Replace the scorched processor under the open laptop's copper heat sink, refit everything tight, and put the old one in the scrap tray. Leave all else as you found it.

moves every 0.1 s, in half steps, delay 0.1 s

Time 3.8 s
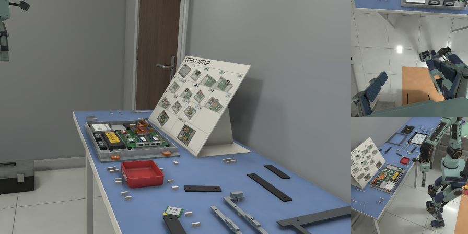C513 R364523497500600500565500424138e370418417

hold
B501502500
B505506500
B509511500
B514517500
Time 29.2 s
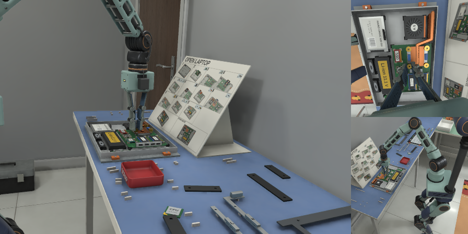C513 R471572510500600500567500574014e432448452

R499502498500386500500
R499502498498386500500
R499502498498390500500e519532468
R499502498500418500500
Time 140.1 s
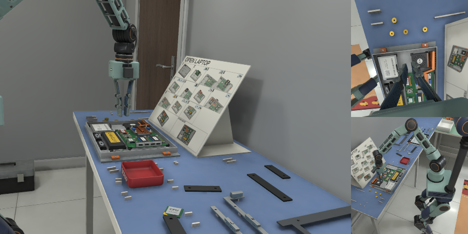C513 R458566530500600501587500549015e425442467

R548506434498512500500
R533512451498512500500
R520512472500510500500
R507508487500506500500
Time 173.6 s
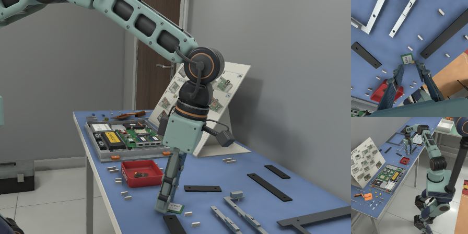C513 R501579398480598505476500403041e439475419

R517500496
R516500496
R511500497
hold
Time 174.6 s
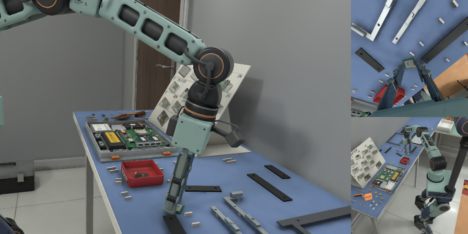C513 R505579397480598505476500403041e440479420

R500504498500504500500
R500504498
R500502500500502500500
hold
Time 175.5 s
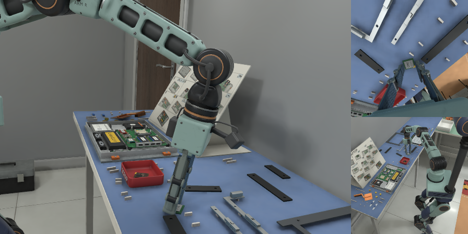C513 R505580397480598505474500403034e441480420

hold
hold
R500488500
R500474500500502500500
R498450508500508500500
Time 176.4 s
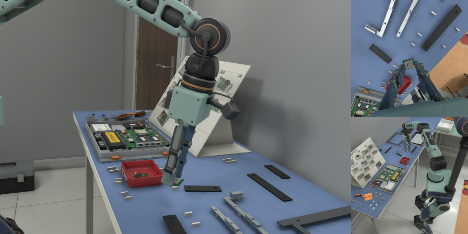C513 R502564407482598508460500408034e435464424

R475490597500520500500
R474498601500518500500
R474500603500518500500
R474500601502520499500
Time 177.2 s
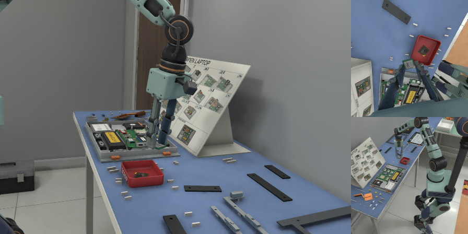C513 R491563451486598512436500424034e428445442

R475498599502518500500
R474500601502518500500e489484534
R474500601502520500500
R474500601502520500500
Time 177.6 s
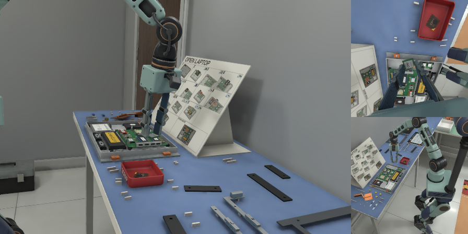C513 R486563473488598514425500434034e425441451

R474498601502518500500
R474500603501518502500
R474500601502518500500
R474500603502518500500
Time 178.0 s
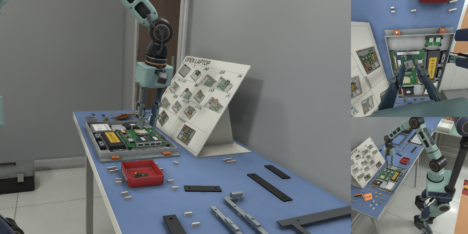C513 R480563495489598516417500445034e423439462

R475500599502518500500
R476508595502518500500
R479514583502516500500
R486520554502512500500
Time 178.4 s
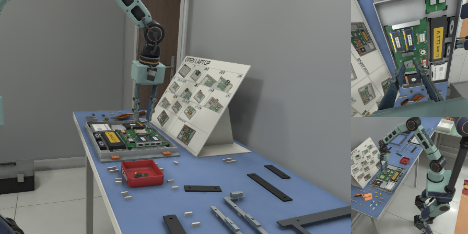C513 R475565516491598518410500456034e421439472

R493520527502510500500
R498514508502508500500
R500506502
R500502502
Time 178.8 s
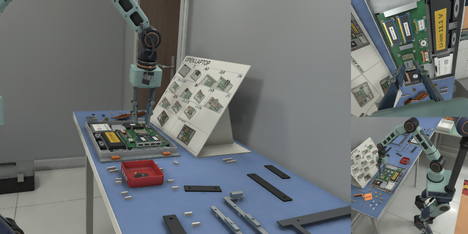C513 R474568519492598519408500462034e422440474

hold
hold
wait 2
R500520498e514510495
R500538498
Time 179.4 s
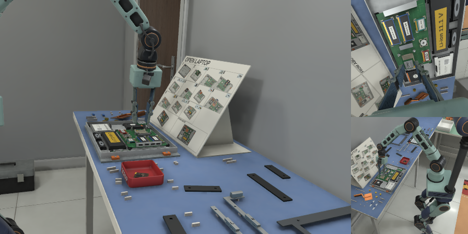C513 R474568520492598519408500461034e423441474

R500534500
R500520500
R500510500
R500510500
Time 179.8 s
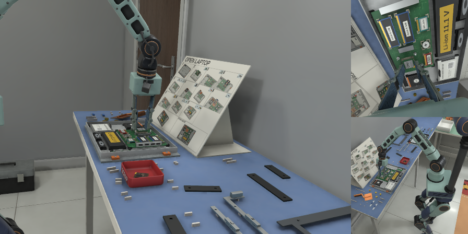C513 R474575519492598519408500461034e426444474

hold
hold
R500502500500500500505
hold
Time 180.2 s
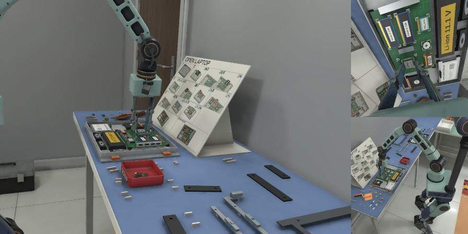C513 R474575519492598519408500461034e426444475

hold
hold
hold
hold
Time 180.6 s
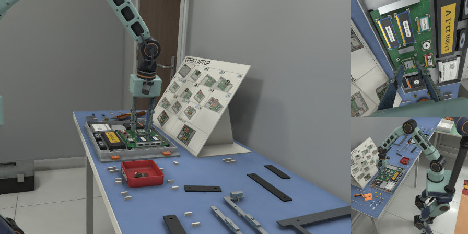C513 R474575519492598519408500461039e426444475

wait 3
R500488500500498500500
R499476504499490498477
R494464517499462489500
R485460535496436483500
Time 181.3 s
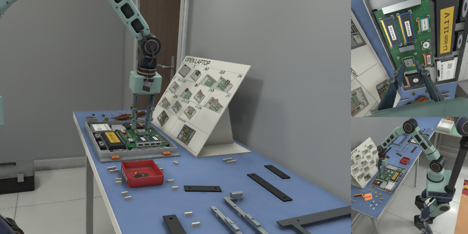C513 R473571521493598518413503450028e423442475

R474470561495426480500
R466484584494426482500
R462494593492424483500
R460498593490422483500
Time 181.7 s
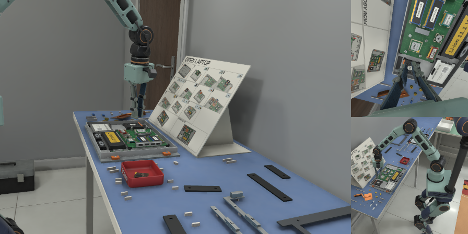C513 R467567537498599511455509411016e419440483

R459500595490422483500e489516551
R462500591489424487500
R462498593488420489500
R462500593488422489500
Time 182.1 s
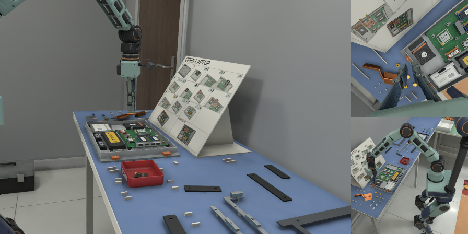C513 R458566557505600503514502401016e416445495

R462502593488424491500
R462504593485426492500
R464516584483424494500
R469526571483424494500
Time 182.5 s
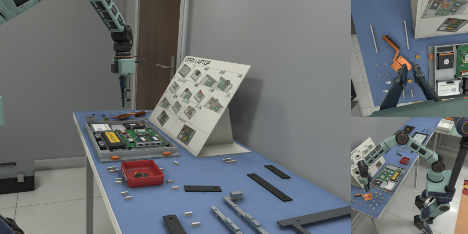C513 R450568577510599496566490425016e414454509

R483528543487438495500
R493524519490456498500
R499516504494476499500
R500510502498490500500
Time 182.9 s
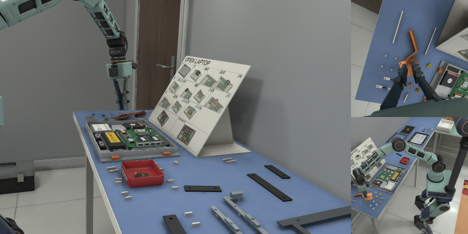C513 R448573583515599492587483453016e414461515

hold
hold
hold
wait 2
R500514500
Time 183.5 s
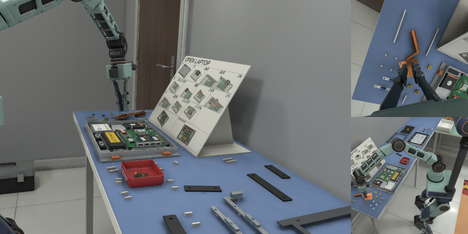C513 R448573583515599492587483455016e414461515

R498526500
R500526500
R500518498
R502510499
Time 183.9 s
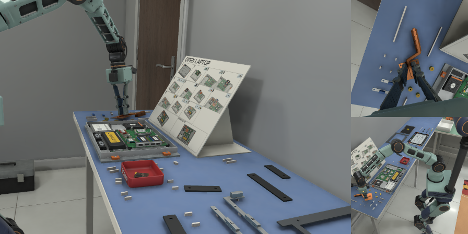C513 R448578583515599492587483454016e414464516

hold
R500500500500498500492
R500500500500498500492
R500502500500500500492
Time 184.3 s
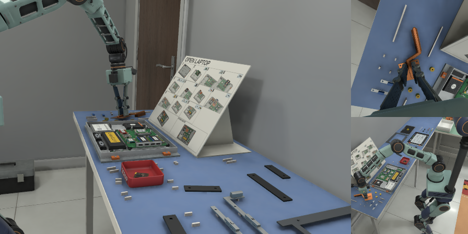C513 R448579583515599492588483455010e415464516

R500500500500500500490
hold
hold
hold
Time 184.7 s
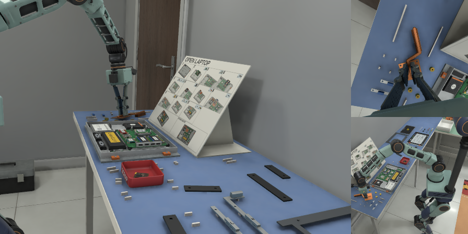C513 R448579583515599492588483455009e415464516

hold
R500486500e503496495
R500470500500498500500e503488488
R504450493500488502500
R507440479499476506500
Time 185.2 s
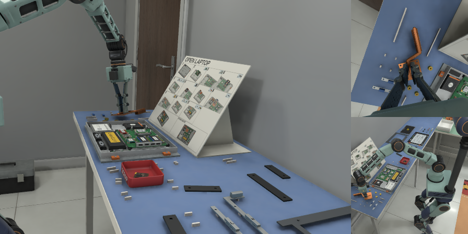C513 R448573582514599493590484459009e415461514

R521442450498466508500
R535452420498460510500
R541474403499462510500
R543492397500464508500
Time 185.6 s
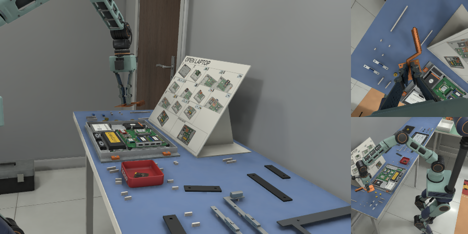C513 R454563567510599496598490485009e420451498

R543500395498464508500
R543500397498464508500e530484417
R543500397500466508500e528488416
R543500397500466506500e521490417
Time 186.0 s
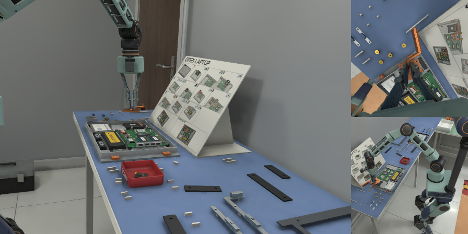C513 R463563545505600498599496512009e426446480

R540502401501470504500
R537506410501474504500
R526510439501476504500
R516512463501478504500
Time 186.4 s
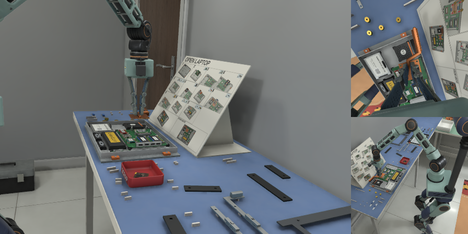C513 R471564526501600500595499532009e429446465

R506510483500486502500
R504504493
R500500498500498500500
hold
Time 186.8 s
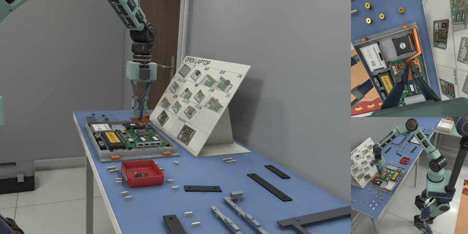C513 R472566524500600500592500539009e430447463

hold
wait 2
R503518497
R503534495
R503534497
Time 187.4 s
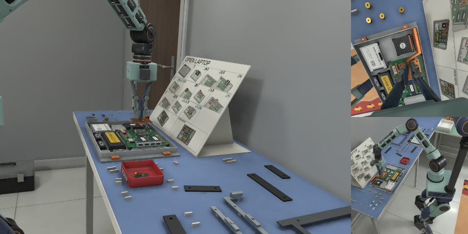C513 R472568523500600500592500539009e432449464

R502524499
R500522498
R500520500
R500512500
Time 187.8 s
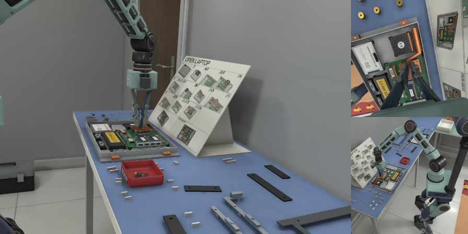C513 R473574523500600500592500539009e434451465

hold
hold
R500504500500500500510
R500504500500500500507
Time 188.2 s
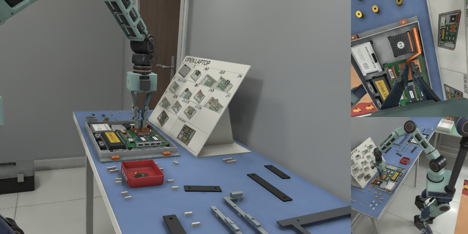C513 R473575523500600500592500539009e434451465

hold
R498504500
hold
hold
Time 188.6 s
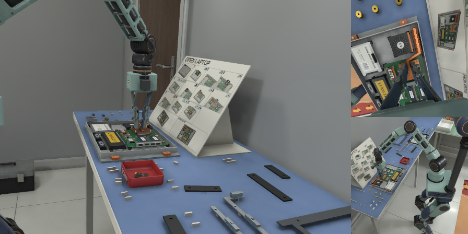C513 R473575523500600500592500539016e433451465

R498490501
R495476505500500500497
R481464524
R464462544
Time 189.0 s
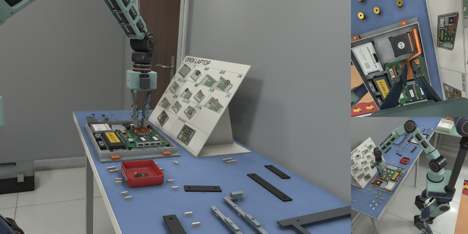C513 R472571524500600500592500539014e431449465

R450474566
R439488577e491498545
R435496584
R435500584
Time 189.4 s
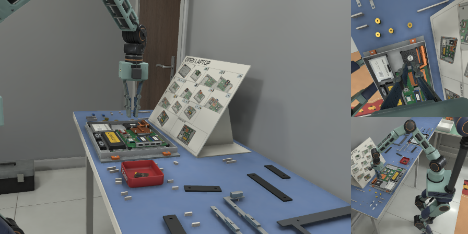C513 R460566539500600500592500539013e428447475

R435500583
R434500582
R434500582
R433500584
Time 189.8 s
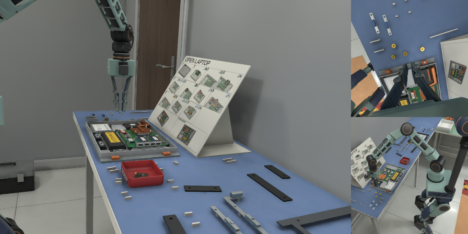C513 R446566557500600500592500539013e424449488

R435502584
R436506581e486526556
R442518574
R454530560
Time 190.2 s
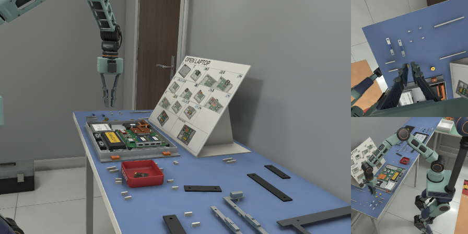C513 R432567575500600500592500539013e421454501

R469532540
R488528515502500500500
R497518503
R500508502
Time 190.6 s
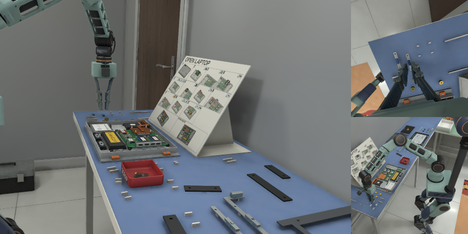C513 R427574582500600500592500539013e420459507

hold
hold
hold
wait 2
R500514500
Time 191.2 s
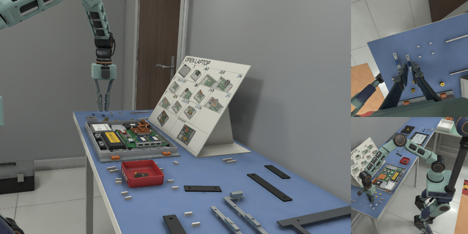C513 R427574582500600500592500539013e420459507

R500526500
R500528500
R500520500
hold
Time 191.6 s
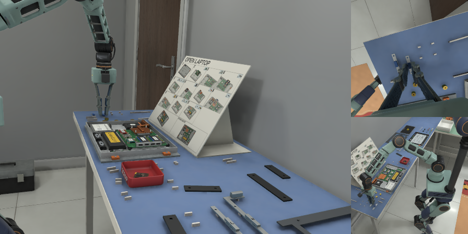C513 R426579582500600500592500539013e420461509

R502502500
R502500500500498500487
R500500500
R498500500500500500500
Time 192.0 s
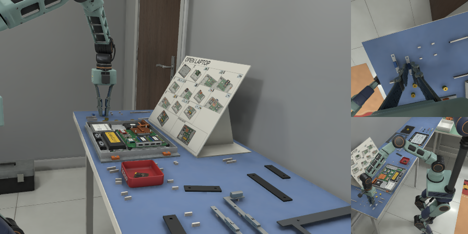C513 R427580582500600500592500540009e420461509

hold
R500500500
hold
hold
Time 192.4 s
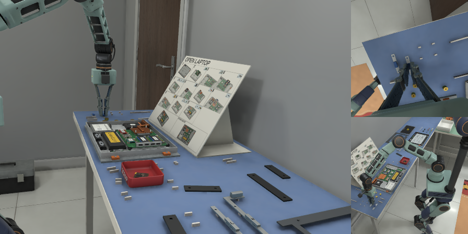C513 R426580582500600500592500539008e420461509

hold
R500486500
R503468497
R513448483
R524440463
